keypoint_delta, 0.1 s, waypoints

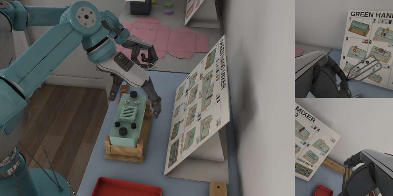R -37 465 523, 0 100 0, 91 0 -42, 96, tips 15 -12 123, 21 106 124, 4 106 125. L -3 630 895, 24 77 -59, -89 -8 -45, 0, tips 16 -38 105, 19 -52 108, 7 -45 63. Base. Camera 768, -1 65 76, 100 1 0

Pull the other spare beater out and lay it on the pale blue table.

R500500500500500499500500500 L559531521457550591464549596t504485491i503514489m500500500 B500500500
